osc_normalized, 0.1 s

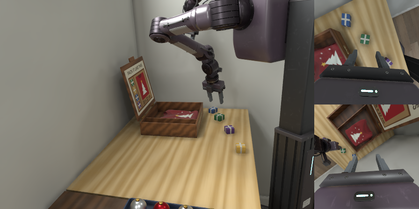R 574 43 421, 12 13 -98, 95 26 15, 56. L 386 -13 136, 9 -27 -96, -96 -29 -1, 56. Base. Camera -635 876 604, 84 -43 -33, -48 -87 -8

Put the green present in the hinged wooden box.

[0.000, -0.004, 0.000, 0.000, 0.000, 0.000, -0.02, 0.004, -0.007, -0.011, 0.000, 0.000, 0.000, -0.02, 0.000, 0.000, 0.000]
